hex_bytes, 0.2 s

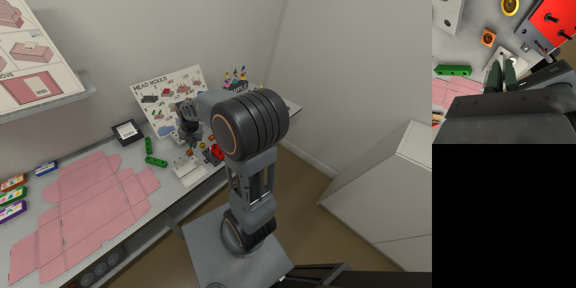R -105 502 435, 0 100 0, 100 0 -8, 9. Base. Head -27 49. Camera 611, 0 76 65, 100 0 0

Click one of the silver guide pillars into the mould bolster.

9039507FA800800800FFF800800800800800
